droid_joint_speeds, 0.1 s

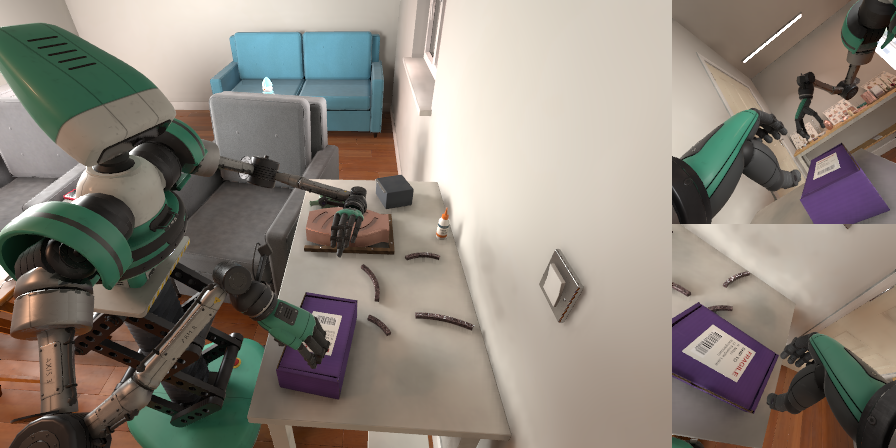R joints 38 58 -28 132 43 -93 57, 452 -219 167, -3 4 -100, 99 -14 -4, 59, tips 15 10 125, 21 84 126, 4 84 125, -12 85 122, -27 87 109. L joints 56 37 -52 68 -26 77 85, 512 64 184, -12 -85 -51, 9 50 -86, 60, tips 15 -9 124, 21 -84 126, 4 -84 125, -12 -85 122, -27 -87 110. Torso joints 239. Base. Camera 567 -642 803, -7 79 -61, 100 7 -2

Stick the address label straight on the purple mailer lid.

done
